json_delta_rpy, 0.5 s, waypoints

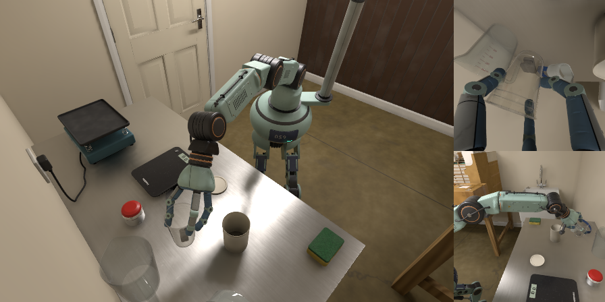R 751 -363 163, 70 -17 -70, 30 95 7, 61, tips 0 -55 152, 23 15 147, -29 16 147. Camera 1100 -250 733, -74 -3 -68, -3 100 -1

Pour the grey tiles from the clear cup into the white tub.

{"arm": {"position": {"x": -4.1, "y": 104.4, "z": 32.6}, "rotation": {"roll": 27.4, "pitch": -10.4, "yaw": -9.5}, "grip": 0.32, "thumb": {"thumb_x": 0.0, "thumb_y": 7.1, "thumb_z": 0.2}, "index": {"index_x": -3.5, "index_y": -4.3, "index_z": -1.5}, "middle": {"middle_x": 3.9, "middle_y": -6.1, "middle_z": -1.6}}}
